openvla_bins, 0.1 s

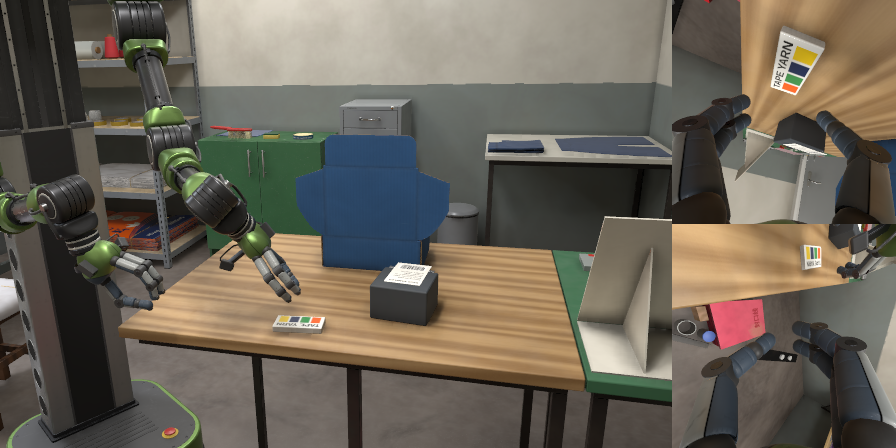R -352 138 1091, 80 60 8, 57 -72 -39, 18, tips 0 -18 145, 12 17 147, -12 17 146. L -89 124 1149, 62 78 9, 0 -11 99, 73, tips 0 46 146, 12 -44 147, -12 -45 147. Base. Camera 1344, -2 -95 -30

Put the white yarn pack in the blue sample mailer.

128 128 128 128 128 128 37 128 128 128 128 128 128 128 128 128 129 128 128 130 128 128 148 128 128 128 128 128 128 128 128 128 128 128 128
